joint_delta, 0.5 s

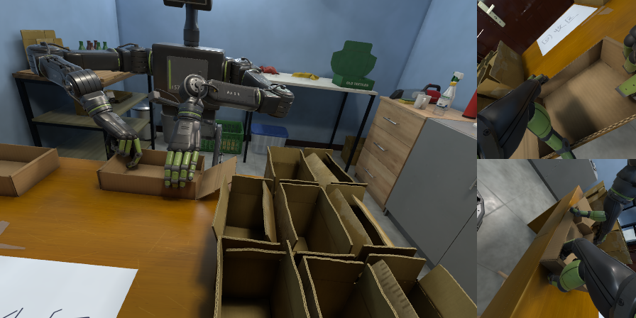R joints 90 42 -93 95 100 -53 -44, 523 -105 22, 26 -7 -96, 4 100 -7, 29, tips 15 29 124, 24 75 125, 6 72 124, -10 41 63, -21 39 57. L joints 82 26 -78 93 52 -83 64, 564 67 36, -5 0 -100, -100 2 5, 96, tips 17 37 106, 22 -130 107, 4 -130 108, -12 -131 104, -30 -124 85. Torso joints 236. Base. Camera 1134 191 384, -89 5 -46, 0 99 11

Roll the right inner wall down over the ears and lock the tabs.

R474528522505528525465491t500504500i500496499m500494500r500500500l500500500 L496500495505491504504500t500493505i500504503m500499500r500499500l499499499 B500500500
